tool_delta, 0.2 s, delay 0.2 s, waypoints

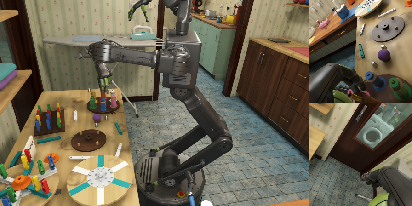R -94 230 1549, 0 100 0, -100 0 6, 96, tips 15 -12 123, 21 106 124, 4 106 125, -13 107 122, -28 104 102. L -265 541 1119, 0 100 -1, -54 1 84, 33, tips 15 -23 124, 24 -72 125, 6 -71 125, -10 -43 57, -22 -41 52. Base. Camera 1437, 3 49 87, 100 -5 0

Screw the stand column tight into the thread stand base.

R499500500500500500500 L500500500499500490507t500504500i500497500m500497500r500503507l500501506
